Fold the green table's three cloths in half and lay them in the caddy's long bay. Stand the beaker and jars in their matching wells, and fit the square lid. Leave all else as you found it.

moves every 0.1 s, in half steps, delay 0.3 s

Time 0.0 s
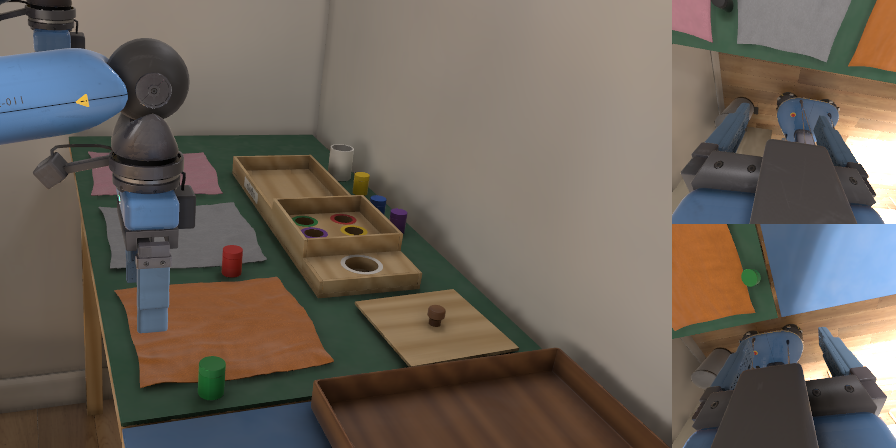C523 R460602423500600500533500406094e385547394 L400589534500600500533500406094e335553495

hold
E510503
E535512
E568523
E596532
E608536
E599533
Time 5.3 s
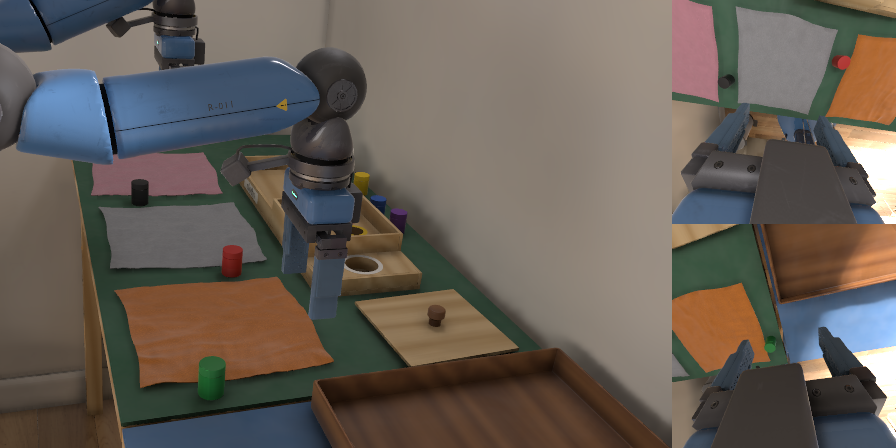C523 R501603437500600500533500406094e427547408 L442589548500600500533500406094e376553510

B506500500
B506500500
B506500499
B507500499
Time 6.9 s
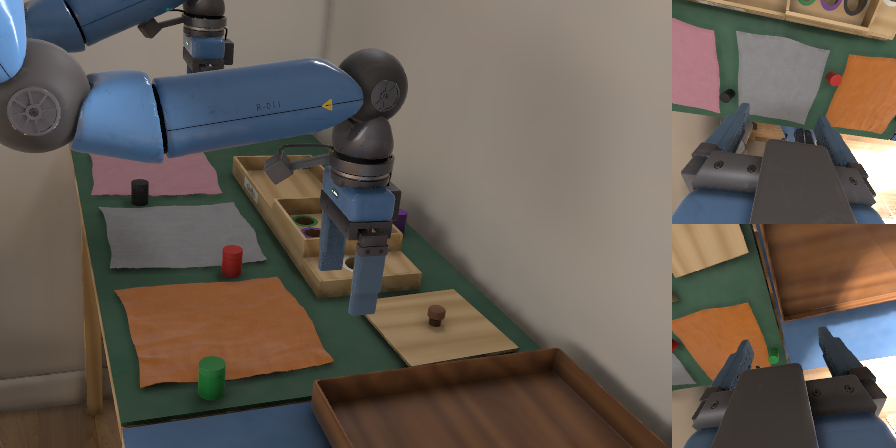C523 R514602441500600500533500406094e439547413 L455589552500600500533500405094e389553514

B510500500
B510500500
B509500500
B509500500
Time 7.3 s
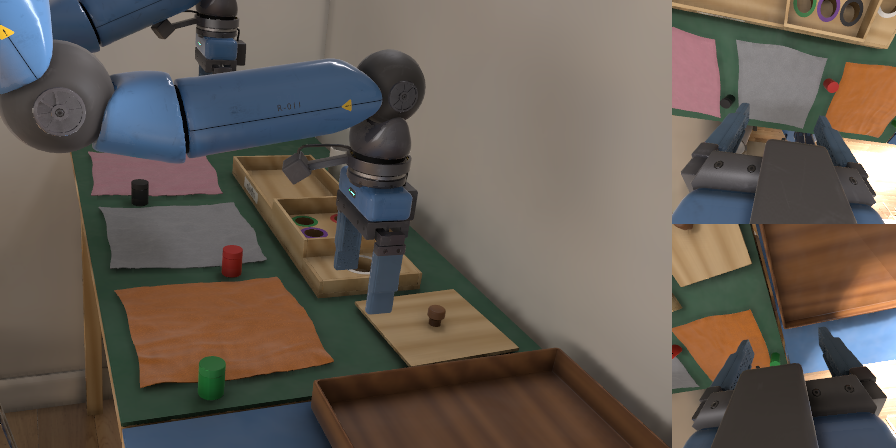C523 R518603442500600500533500406094e444547414 L459589554500600500533500405094e393553516

B509500499
B508500499
B507500500
B506500500
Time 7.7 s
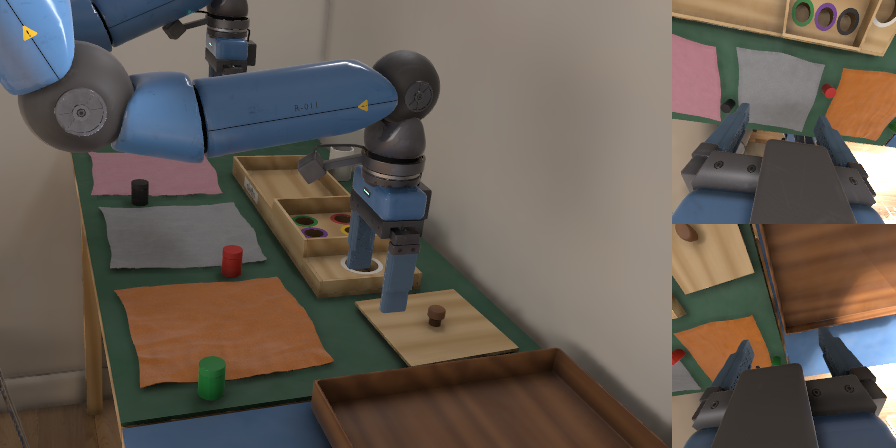C523 R522603444500600500533500405094e448547416 L463589555500600500533500405094e397553517

B505500500
B505500500
B504500500
B503500500
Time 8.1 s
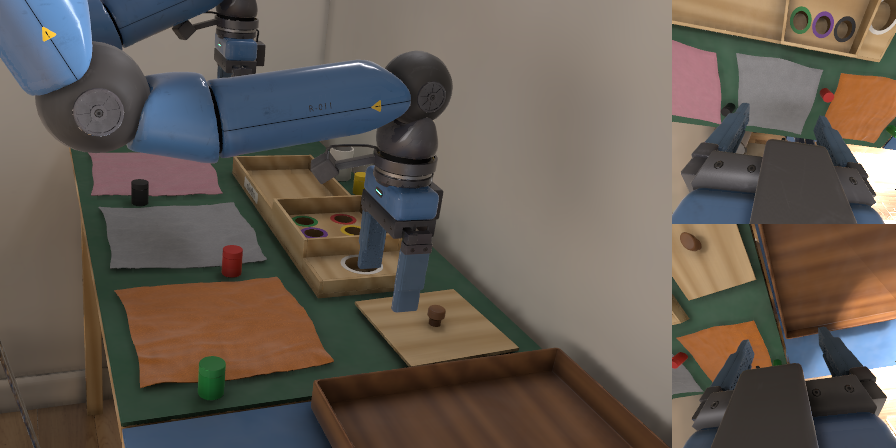C523 R525603444500600500533500405094e450547416 L466589556500600500533500405094e400553518

B502500500
hold
hold
hold
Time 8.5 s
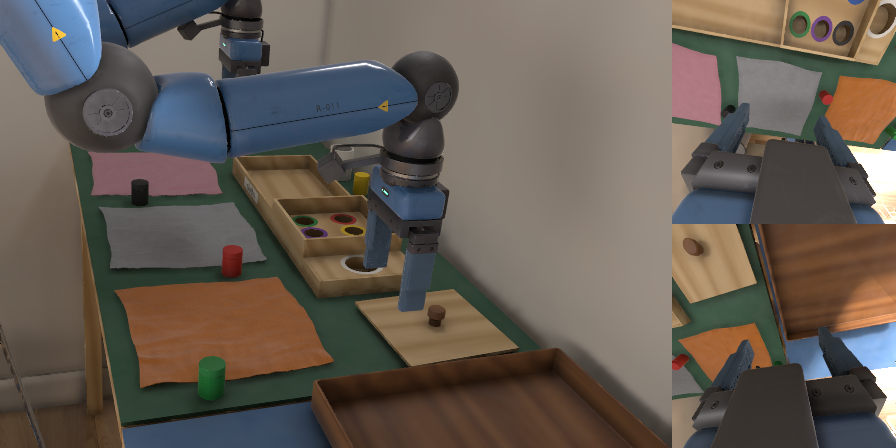C523 R526603445500600500533500405094e452547417 L468589557500600500533500405094e401553518

hold
hold
hold
hold
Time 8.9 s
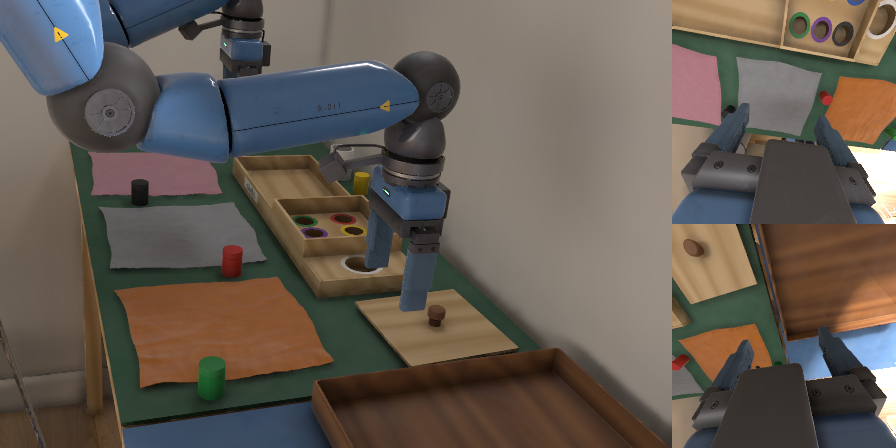C523 R526603445500600500533500405094e452547417 L468589557500600500533500405094e401553518

hold
hold
hold
hold
hold
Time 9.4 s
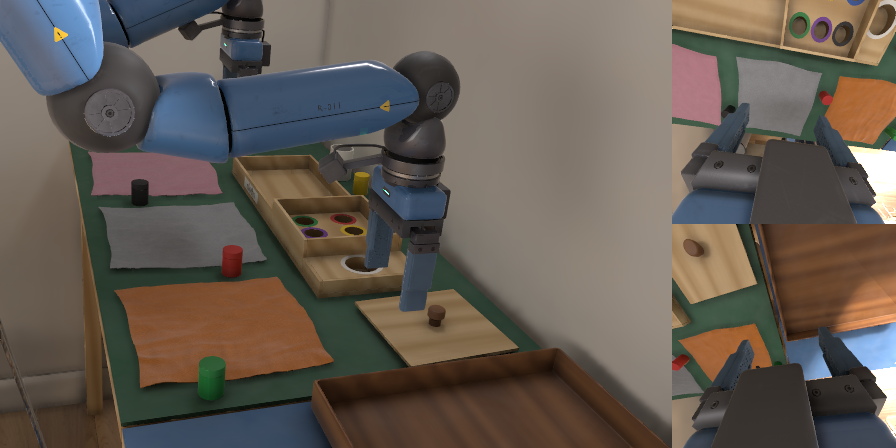C523 R526603445500600500533500405094e452547417 L468589557500600500533500405094e401553518

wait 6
B500501500
B500508500
B500520500
B500532499
B500542499
B500548500
B500551500
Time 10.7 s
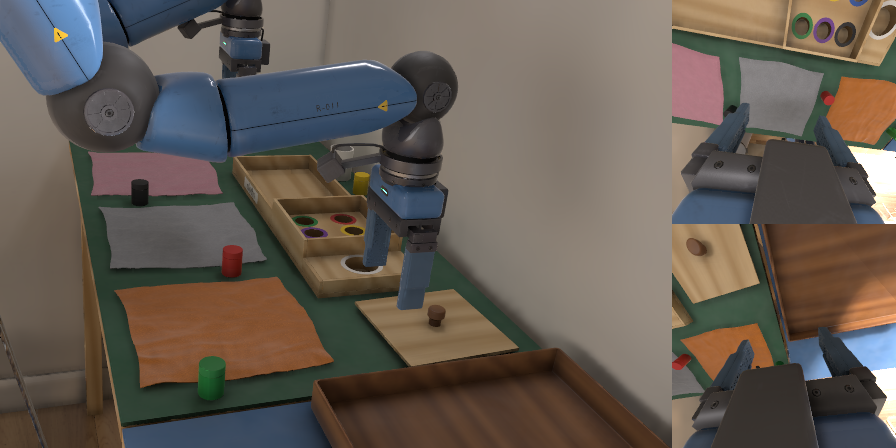C523 R525603449500600501533501405094e449547424 L466588560500600501532501405094e399553525

B500549500
B500543499
B500534499
B500523499
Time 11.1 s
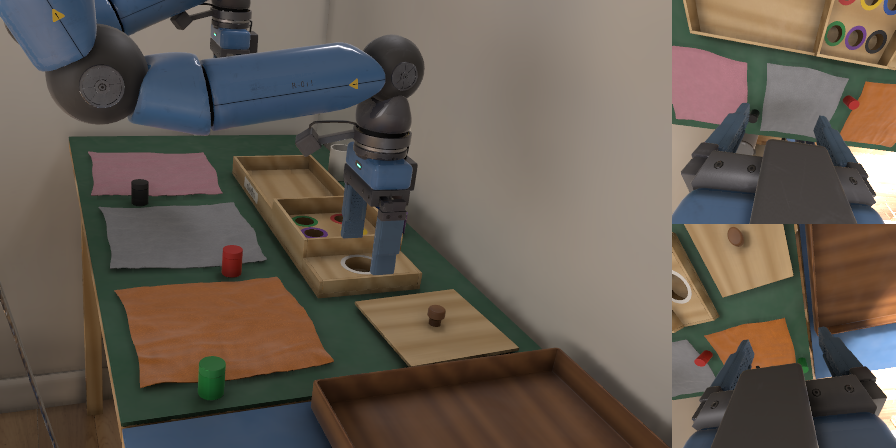C523 R517602471500600500532500405094e442547445 L459589583500600500532500405094e392553546

B500511500
B502507500
B508516500
B514531500
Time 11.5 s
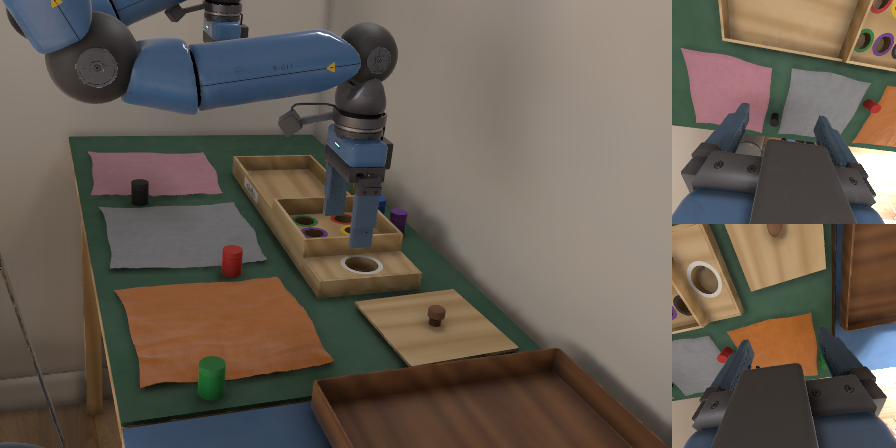C523 R513602483500600500532500405094e438547455 L455589595500600500532500405094e389553556

B519543500
B521548501
B520546501
B516537500
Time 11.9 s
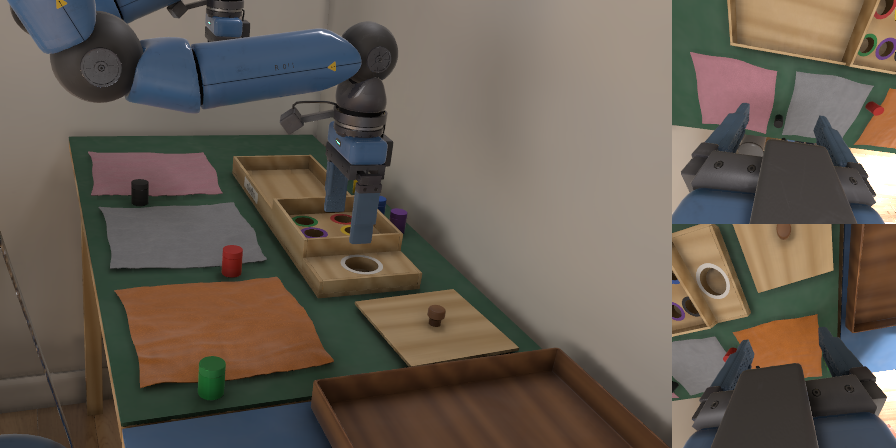C523 R514603490500600501532501405094e440547468 L456587602500600501532501405094e390553569

B510523499
B503508499
hold
hold
